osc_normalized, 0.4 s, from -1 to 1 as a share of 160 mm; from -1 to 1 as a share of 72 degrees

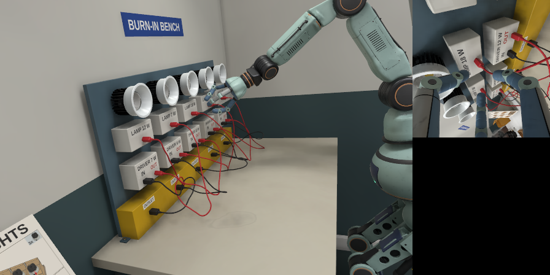R 626 188 1106, 80 41 -44, -60 53 -60, 47, tips 0 -32 147, 27 16 146, -27 16 147. Base. Camera 174 1262 1298, 40 -88 -27, -92 -38 -13

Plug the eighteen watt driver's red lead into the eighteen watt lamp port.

[-0.376, 0.005, 0.202, 0.000, 0.000, 0.000, 0.16, 0.000, 0.000, 0.000, 0.000, 0.000, 0.000, 0.000, 0.000, 0.000, 0.000, 0.000, 0.000]
